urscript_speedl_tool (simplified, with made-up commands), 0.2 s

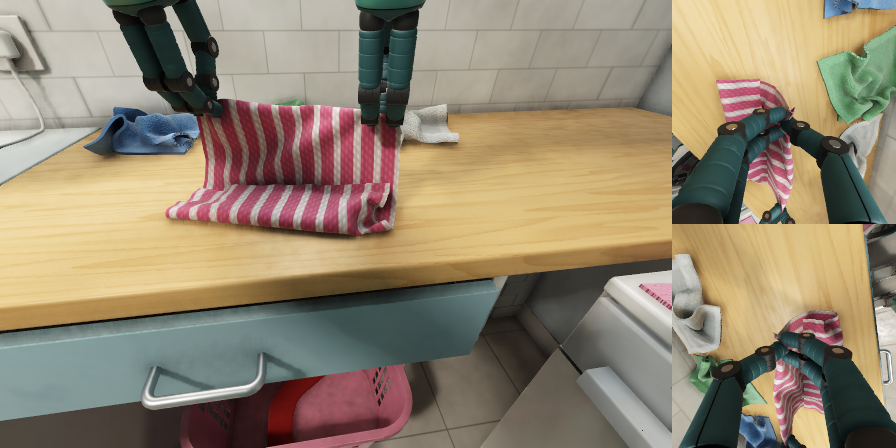R 48 71 302, 7 95 30, -16 31 -94, 0, tips 0 -5 143, 12 4 145, -12 5 145. L -144 67 335, 8 95 30, 18 -31 93, 0, tips 0 5 146, 12 -6 147, -12 -6 148. Base. Head -11 35. Camera 1060, 0 57 82, 100 0 0

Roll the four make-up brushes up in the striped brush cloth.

right: speedl(in_tool([-0.008, -0.023, 0.009, 0.00, 0.00, 0.00]), a=5)
right: rq_move(255)
right: set_thumb([0.000, 0.000, 0.000])
right: set_index([0.000, 0.000, 0.000])
right: set_middle([0.000, 0.000, 0.000])
left: speedl(in_tool([0.014, 0.022, 0.005, 0.00, 0.00, 0.00]), a=5)
left: rq_move(255)
left: set_thumb([0.000, 0.000, 0.000])
left: set_index([0.000, 0.000, 0.000])
left: set_middle([0.000, 0.000, 0.000])
set_base([-0.033, 0.000, 0.00])
set_head([0.00, 0.00])
